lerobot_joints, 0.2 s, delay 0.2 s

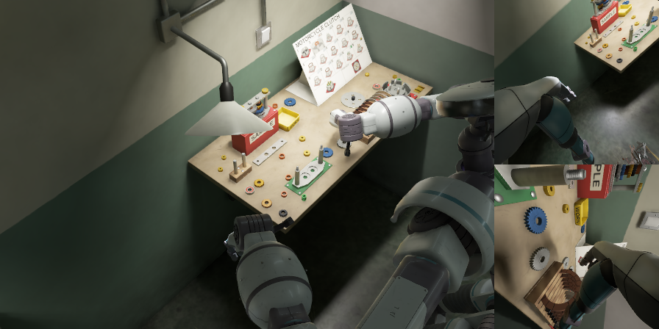R joints 69 48 -66 117 0 -112 24, 649 -346 106, -7 -86 -51, 99 -1 -12, 86, tips 21 -14 152, 21 129 153, 8 54 93. L joints 69 105 -53 134 84 -58 26, 443 450 233, -25 5 -97, -95 17 25, 119, tips 22 14 152, 30 -130 154, 6 -130 154. Torso joints 477. Base. Camera -99 938 1428, 50 -46 -73, -73 -69 -6
{"right_j1.pos": 68.9, "right_j2.pos": 47.8, "right_j3.pos": -66.3, "right_j4.pos": 116.9, "right_j5.pos": -0.2, "right_j6.pos": -112.3, "right_j7.pos": 23.8, "right_grip.pos": 72, "right_thumb_x.pos": 21.0, "right_thumb_y.pos": -14.1, "right_thumb_z.pos": 151.7, "right_index_x.pos": 21.0, "right_index_y.pos": 129.4, "right_index_z.pos": 152.7, "right_middle_x.pos": 8.4, "right_middle_y.pos": 54.5, "right_middle_z.pos": 92.9, "left_j1.pos": 69.2, "left_j2.pos": 105.2, "left_j3.pos": -53.0, "left_j4.pos": 134.2, "left_j5.pos": 83.7, "left_j6.pos": -57.8, "left_j7.pos": 25.6, "left_grip.pos": 100, "left_thumb_x.pos": 21.5, "left_thumb_y.pos": 13.6, "left_thumb_z.pos": 151.9, "left_index_x.pos": 29.9, "left_index_y.pos": -129.7, "left_index_z.pos": 153.6, "left_middle_x.pos": 5.8, "left_middle_y.pos": -130.2, "left_middle_z.pos": 154.5, "t1.pos": 476.7, "forward.pos": 0.0, "left.pos": 0.0, "turn_left.pos": 0.0}

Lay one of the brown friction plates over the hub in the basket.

{"right_j1.pos": 68.9, "right_j2.pos": 46.7, "right_j3.pos": -67.9, "right_j4.pos": 116.1, "right_j5.pos": -1.2, "right_j6.pos": -112.3, "right_j7.pos": 23.4, "right_grip.pos": 72, "right_thumb_x.pos": 21.1, "right_thumb_y.pos": -14.2, "right_thumb_z.pos": 151.8, "right_index_x.pos": 21.0, "right_index_y.pos": 129.6, "right_index_z.pos": 152.8, "right_middle_x.pos": 8.4, "right_middle_y.pos": 54.3, "right_middle_z.pos": 92.2, "left_j1.pos": 69.2, "left_j2.pos": 105.3, "left_j3.pos": -53.1, "left_j4.pos": 134.2, "left_j5.pos": 83.7, "left_j6.pos": -57.6, "left_j7.pos": 25.6, "left_grip.pos": 100, "left_thumb_x.pos": 21.5, "left_thumb_y.pos": 13.5, "left_thumb_z.pos": 151.9, "left_index_x.pos": 29.9, "left_index_y.pos": -129.7, "left_index_z.pos": 153.6, "left_middle_x.pos": 5.8, "left_middle_y.pos": -130.2, "left_middle_z.pos": 154.5, "t1.pos": 477.0, "forward.pos": -0.1, "left.pos": 0.0, "turn_left.pos": 0.0}
